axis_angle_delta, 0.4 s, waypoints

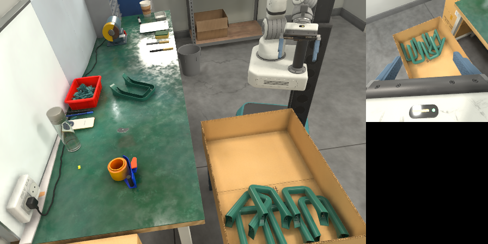R -23 501 609, 3 74 -67, 100 -1 3, 110. Camera 91 1468 1143, 27 -69 -67, -96 -27 -11

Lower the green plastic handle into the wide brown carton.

position: 14.8 -2.4 -4.1; rotation: 0.80 -0.07 -0.59 6.3
